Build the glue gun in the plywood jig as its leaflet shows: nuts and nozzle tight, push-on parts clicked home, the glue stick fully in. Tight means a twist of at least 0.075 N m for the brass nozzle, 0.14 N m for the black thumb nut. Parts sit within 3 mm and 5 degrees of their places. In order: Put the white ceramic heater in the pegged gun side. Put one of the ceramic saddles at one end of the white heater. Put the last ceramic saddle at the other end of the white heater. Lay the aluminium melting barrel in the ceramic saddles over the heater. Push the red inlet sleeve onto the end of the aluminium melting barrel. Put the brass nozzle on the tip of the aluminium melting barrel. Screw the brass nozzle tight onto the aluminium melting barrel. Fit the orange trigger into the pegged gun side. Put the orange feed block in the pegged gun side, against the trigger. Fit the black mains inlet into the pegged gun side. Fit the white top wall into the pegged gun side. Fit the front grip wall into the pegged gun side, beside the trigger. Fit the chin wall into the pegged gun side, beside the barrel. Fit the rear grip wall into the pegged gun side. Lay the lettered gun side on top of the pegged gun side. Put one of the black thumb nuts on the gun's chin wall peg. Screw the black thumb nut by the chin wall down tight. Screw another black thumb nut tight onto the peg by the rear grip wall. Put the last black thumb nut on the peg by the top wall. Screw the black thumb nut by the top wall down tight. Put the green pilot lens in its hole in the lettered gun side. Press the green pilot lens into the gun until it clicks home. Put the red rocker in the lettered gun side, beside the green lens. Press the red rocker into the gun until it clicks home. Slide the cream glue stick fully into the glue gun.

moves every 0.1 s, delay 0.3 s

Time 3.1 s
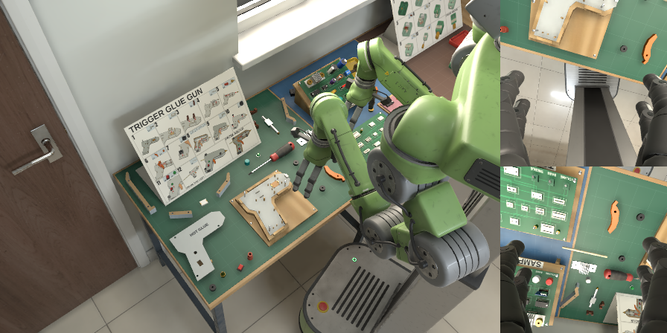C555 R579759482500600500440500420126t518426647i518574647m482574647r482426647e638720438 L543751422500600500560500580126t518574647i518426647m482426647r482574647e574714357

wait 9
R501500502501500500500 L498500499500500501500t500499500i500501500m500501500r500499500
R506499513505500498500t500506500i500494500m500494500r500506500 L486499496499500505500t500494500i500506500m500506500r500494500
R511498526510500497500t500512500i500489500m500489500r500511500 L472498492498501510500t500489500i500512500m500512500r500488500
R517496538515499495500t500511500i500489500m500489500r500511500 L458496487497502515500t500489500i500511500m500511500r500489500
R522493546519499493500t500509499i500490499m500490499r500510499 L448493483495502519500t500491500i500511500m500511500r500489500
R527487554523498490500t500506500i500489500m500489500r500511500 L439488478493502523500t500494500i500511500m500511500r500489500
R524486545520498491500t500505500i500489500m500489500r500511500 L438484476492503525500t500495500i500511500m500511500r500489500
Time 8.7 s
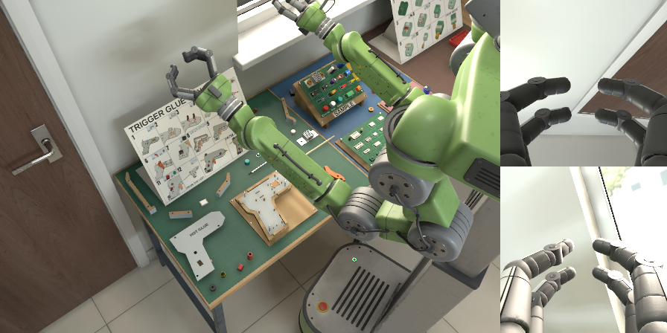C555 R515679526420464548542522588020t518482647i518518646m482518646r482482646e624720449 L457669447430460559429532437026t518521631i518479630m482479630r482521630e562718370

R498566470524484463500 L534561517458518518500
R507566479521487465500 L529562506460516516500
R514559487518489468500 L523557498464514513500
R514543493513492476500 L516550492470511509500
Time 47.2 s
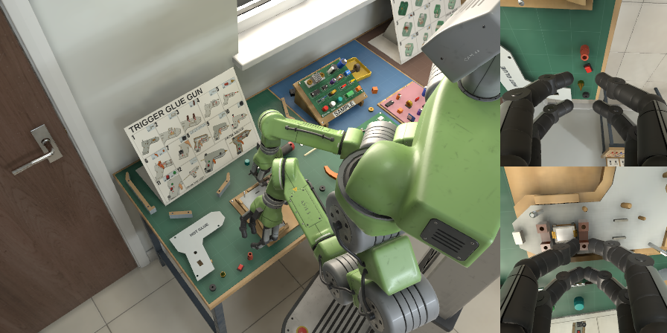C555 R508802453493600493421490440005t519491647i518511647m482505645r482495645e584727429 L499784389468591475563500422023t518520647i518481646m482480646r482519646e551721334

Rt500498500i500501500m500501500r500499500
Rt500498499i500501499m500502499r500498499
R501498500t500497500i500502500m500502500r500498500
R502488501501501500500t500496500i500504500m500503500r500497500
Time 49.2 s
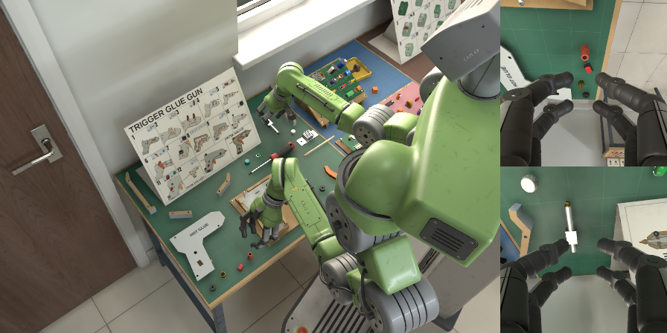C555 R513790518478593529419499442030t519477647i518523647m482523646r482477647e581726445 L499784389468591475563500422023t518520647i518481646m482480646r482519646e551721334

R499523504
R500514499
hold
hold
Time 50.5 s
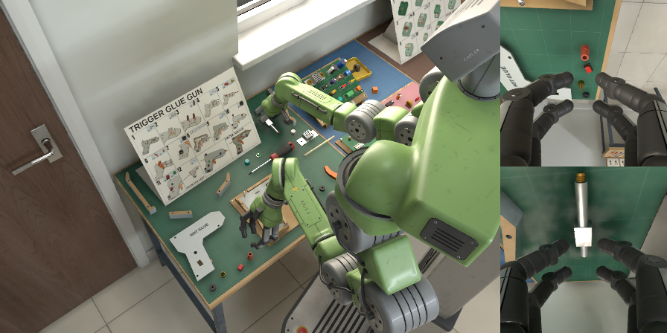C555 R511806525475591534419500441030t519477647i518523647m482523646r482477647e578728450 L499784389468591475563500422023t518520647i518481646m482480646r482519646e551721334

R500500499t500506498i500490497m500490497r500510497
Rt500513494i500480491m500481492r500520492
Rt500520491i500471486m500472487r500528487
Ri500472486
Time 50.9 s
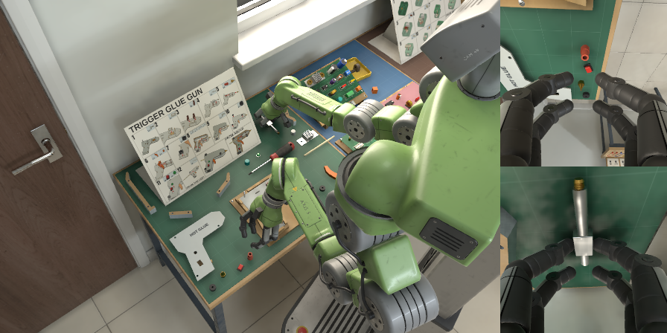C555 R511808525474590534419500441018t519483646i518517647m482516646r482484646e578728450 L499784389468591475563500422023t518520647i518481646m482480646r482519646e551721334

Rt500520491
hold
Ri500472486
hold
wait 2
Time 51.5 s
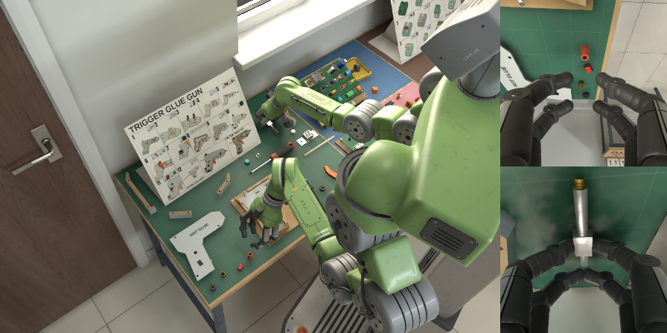C555 R511808525474590534419500441014t519485646i518515646m482505642r482495642e578728450 L499784389468591475563500422023t518520647i518481646m482480646r482519646e551721334

hold
R501498499
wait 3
R500486499
R500473498500499499500
R501462494499493498500
R502458486498486497500
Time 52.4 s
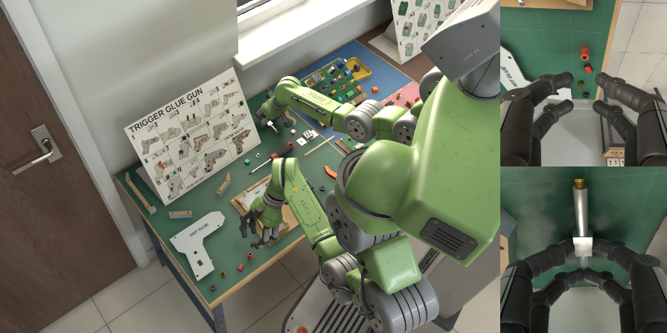C555 R511808525474590534419500441014t519485646i518515646m482505642r482495642e578728450 L499784389468591475563500422023t518520647i518481646m482480646r482519646e551721334

R502463469497477495500
R502473453497470494500
R503486442496465494500
R503496437496463495500
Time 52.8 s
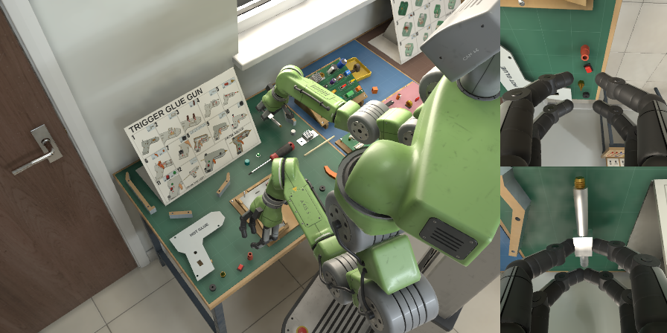C555 R511794522473591531425501433014t519485646i518515646m482505642r482495642e581727447 L499784389468591475563500422023t518520647i518481646m482480646r482519646e551721334

R503502435496463497500
R503502436496463499500
R503502436496463501500
R503503436497463502500
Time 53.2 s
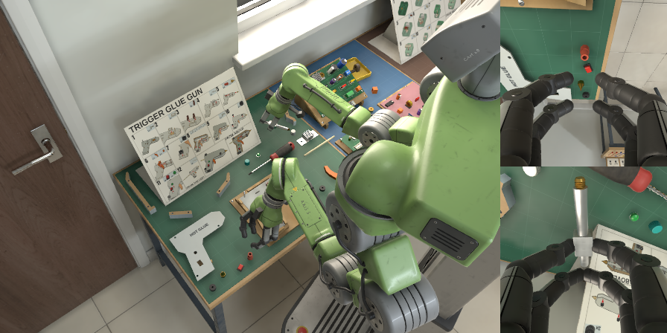C555 R512787497470595512470502405014t519485646i518515646m482505642r482495642e589728436 L499784389468591475563500422023t518520647i518481646m482480646r482519646e551721334

R503503437497464504500
R503504440497466505500
R503507448497470506500
R502511458497474505500
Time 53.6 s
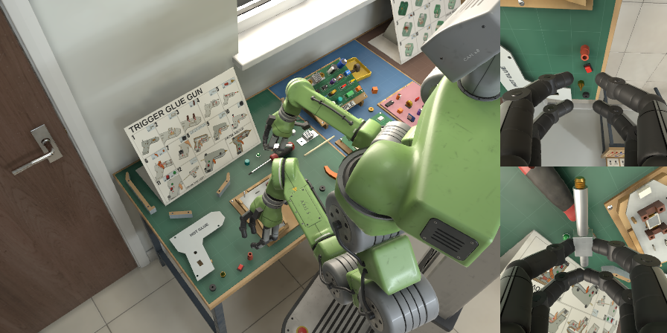C555 R513788470468594492521499402014t519485646i518515646m482505642r482495642e596730428 L499784389468591475563500422023t518520647i518481646m482480646r482519646e551722335

R502517472498482504500
R502520485499490503500
R501513494499496502500
R500504498
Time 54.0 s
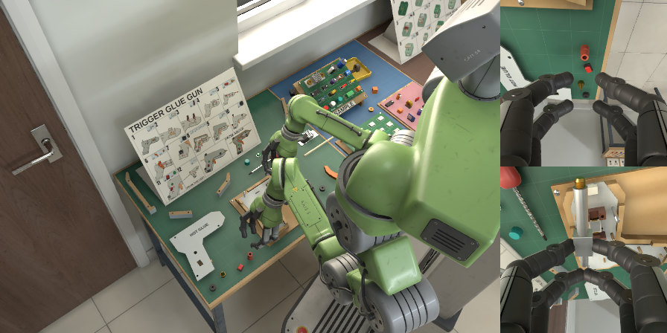C555 R514792450468592476558499418014t519485646i518515646m482505642r482495642e600732424 L499784389468591475563500422023t518520647i518481646m482480646r482519646e551722335

hold
hold
hold
R501500500501500500500
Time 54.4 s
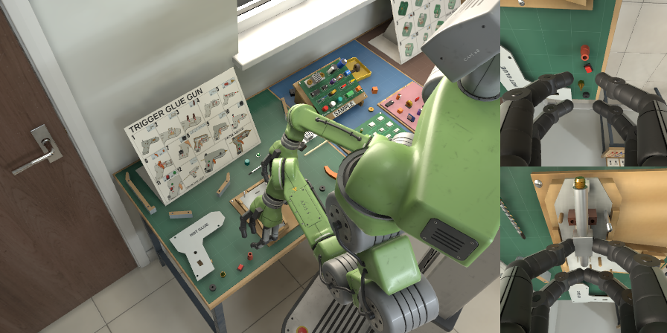C555 R514797448467591474562500422014t519485646i518515646m482505642r482495642e600733424 L499784389468591475563500422023t518520647i518481646m482480646r482519646e551722335

R500501499502501500500
R500503499
R501504499
R501505500
R501505500
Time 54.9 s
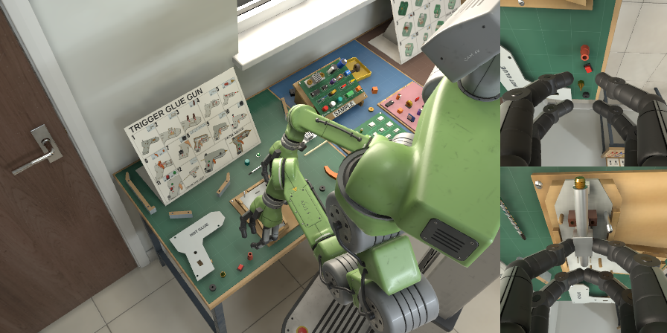C555 R514797448467591475562501421014t519485646i518515646m482505642r482495642e600733424 L499784389468591475563500422023t518520647i518481646m482480646r482519646e551722335

R501505500
R501505499
hold
hold
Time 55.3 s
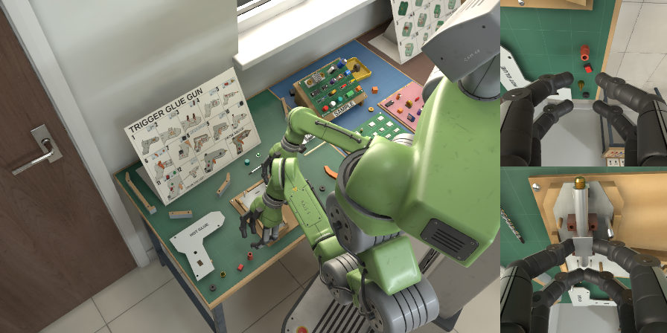C555 R514799448467591475562501421014t519485646i518515646m482505642r482495642e600734424 L499784389468591475563500422023t518520647i518481646m482480646r482519646e551722335

hold
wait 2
Rt500510496i500485495m500491496r500509496 L501509500
R501499499t501500500i500499500m500499500r500501500 L502518500
Rt500499500i500501500m500501500r500499500 L502523499
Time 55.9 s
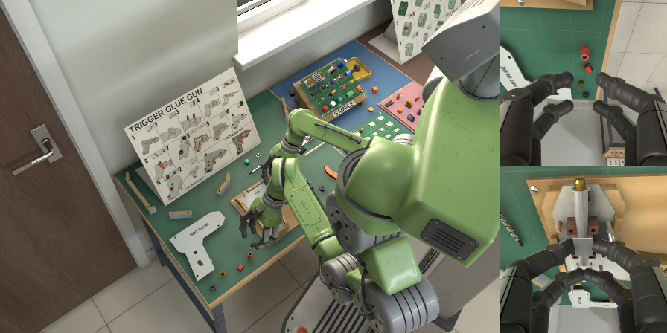C555 R514801447467591475561501421014t519485646i518515646m482505642r482495642e600734424 L499784389468591475563500422023t518520647i518481646m482480646r482519646e551722335

Rt500499500i500501500m500501500r500499500 L502524499500501500500
Rt500499499i500502499m500502499r500498499 L502522499
Rt500498500i500502500m500502500r500498500 L501518500
Rt500497500i500503500m500502500r500498500 L501510500
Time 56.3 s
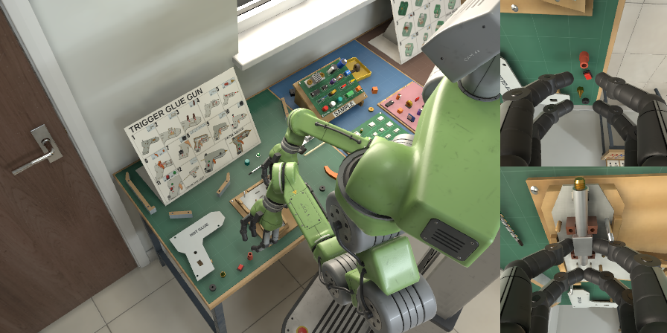C555 R514800447467591475561501421017t519483646i518516646m482507643r482493643e601734423 L500790389468591474563500422023t518520647i518481646m482480646r482519646e551723335

R500497500t500498500i500501500
R500488500i500501500m500507502r500493502
R502478498t499498500i500503500m500511503r500490503
R508474489t499497501i500504501m500512503r500489503
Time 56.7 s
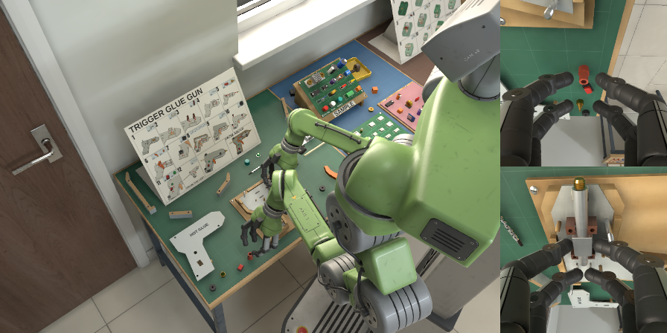C555 R514800447467591475561501421023t519480646i518519646m482509643r482491643e600734423 L500798389468591474562500422023t518520647i518481646m482480646r482519646e551726336

R516477479r500492502
R523488470m500505501r500495501
R528499465t500499500i500501500
R527507466
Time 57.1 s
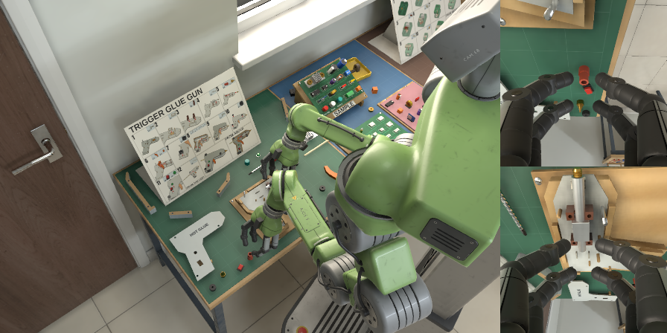C555 R516792445467591476561501421028t518478646i518522647m482520646r482481646e605732421 L500798389468591475562500421023t518520647i518481646m482480646r482519646e551726335

R523508471
R519508476r500499500
R515506481
R509504489
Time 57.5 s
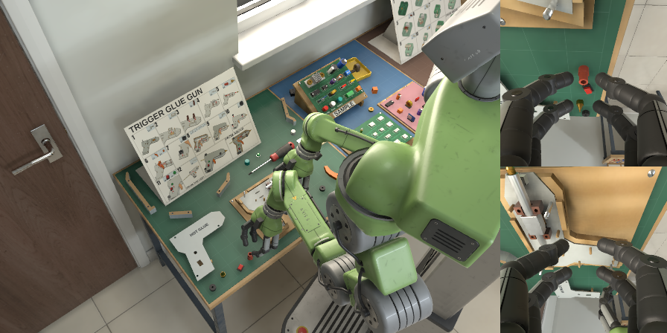C555 R526791433467591476561502421031t518477647i518523647m482523646r482477646e616731415 L500798389468591475562500422023t518520647i518481646m482480646r482519646e551726336

hold
hold
hold
hold
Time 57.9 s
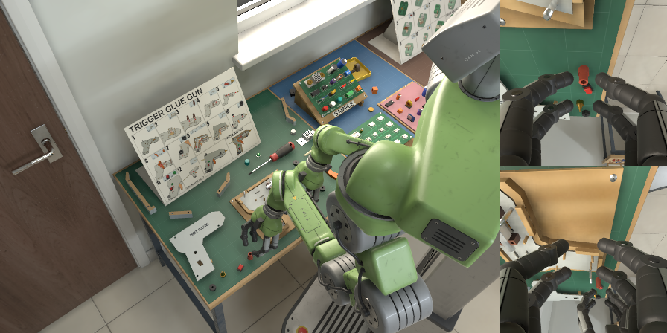C555 R532794425467591476561501421031t518477647i518523647m482523646r482477646e624730413 L500798389468591475562500422023t518520647i518481646m482480646r482519646e551726336

hold
R500500500
hold
R500500500
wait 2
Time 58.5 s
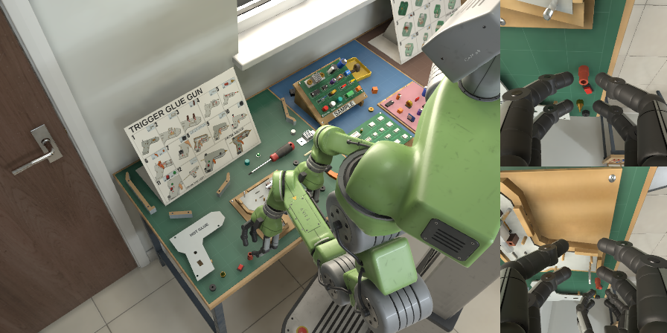C555 R532794425467591475561501421031t518477647i518523647m482523646r482477646e624730413 L500798389468591475562500421023t518520647i518481646m482480646r482519646e551726335

L501507500
L501515500
L500518499
L500518499
L501516499
L501514500t500497500i500502500m500502500r500498500
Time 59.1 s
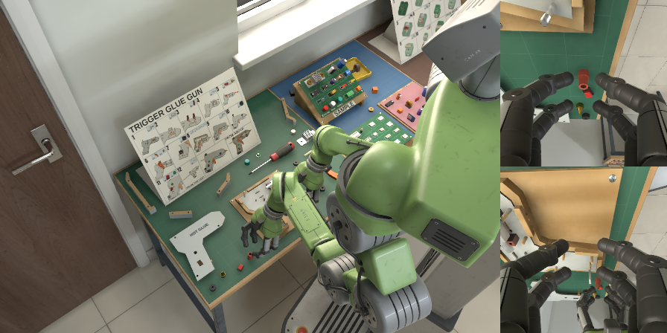C555 R532794425467591475561501421031t518477647i518523647m482523646r482477646e624730413 L500802389468591475562500422023t518520647i518481646m482480646r482519646e550727336

L500509500t500495500i500504500m500504500r500496500
Lt500495500m500504500r500496500
Lt500495500i500504500m500504500r500496500
Lt500495499i500504500m500504500r500496500
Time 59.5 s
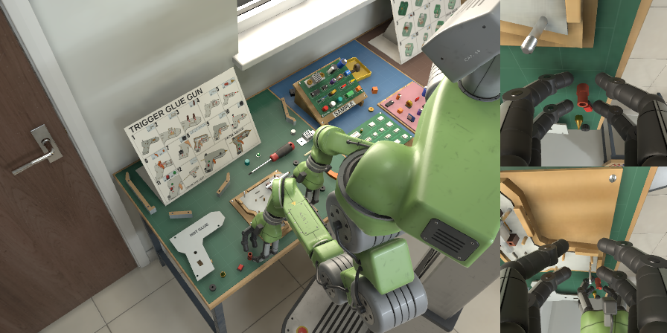C555 R532794425467591475561501421031t518477647i518523647m482523646r482477646e624730413 L500808389468591475562500422022t518519647i518481646m482481646r482519646e550729337

L500502500t500494499i500504500m500504500r500496500
Lt500495500i500504500m500504500r500495500
Lt500496500i500504500m500499500r500501500
Lt500496501m500499500r500501500
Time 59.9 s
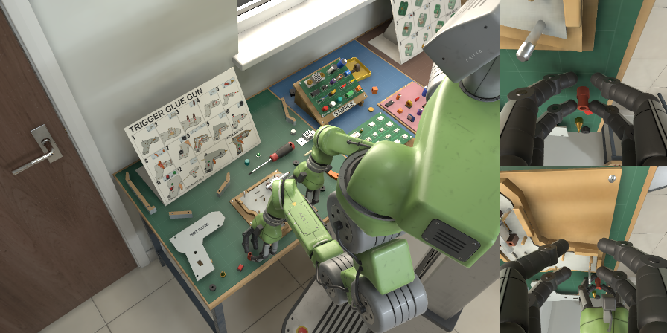C555 R532794425467591475561501421031t518477647i518523647m482523646r482477646e624730413 L500808389468591475562500421012t518514647i518486646m482485646r482514646e550729337

Lt501495500i500504500
Lt501495500i500504501
Li500504501
Lt500499499i500501499m500502499r500497499
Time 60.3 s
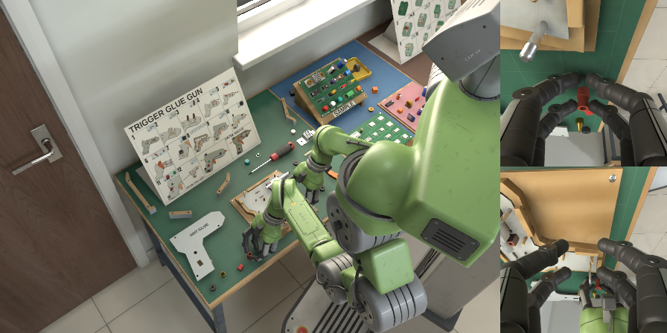C555 R532794425467591475561501421031t518477647i518523647m482523646r482477646e624730413 L500808389468591475562500421002t518508647i518490646m482485647r482514647e550729337

Lt500494497i500507497m500509497r500491497
L500502499t500490496i500512494m500514495r500486495
L500501499500500500500t500489495i500515493m500516493r500484493
hold
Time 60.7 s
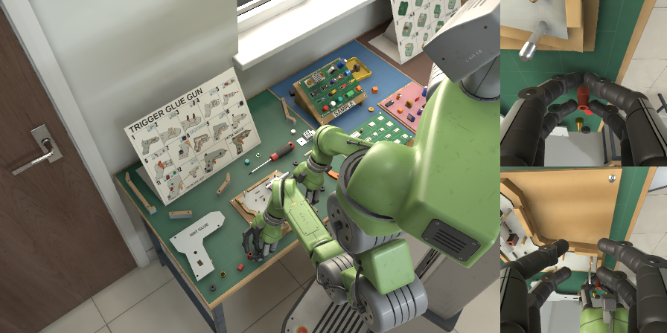C555 R532794425467591475561501421031t518477647i518523647m482523646r482477646e624730413 L500808389468591475562500421000t518506647i518493646m482486647r482514647e550729337

Lm500515494
hold
R500498500500500499500 L500499499
R498490503501500498500 L500488500
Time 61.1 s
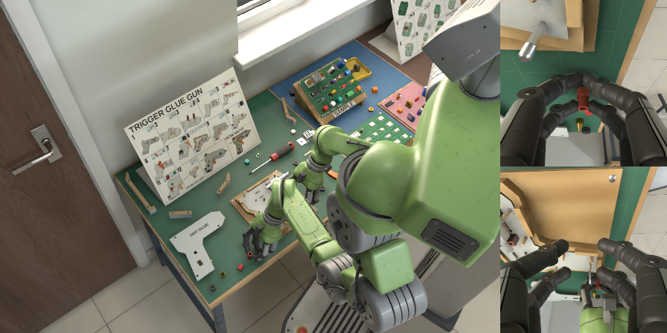C555 R532794425467591475561501421031t518477647i518523647m482523646r482477646e624730413 L500808389468591475562500421000t518504646i518493646m482488646r482512646e550729337

R496481509503500497500 L500475503501500498500t501492496i500512494m500512495r500487495
R491482520505500494500 L501466513507498490500t501491496i500514494m500514495r500486494
R486490532507500490500 L501465525513496481500t500490495i500514493m500514494r500485493
R482497541509500487500 L501469541517495474500
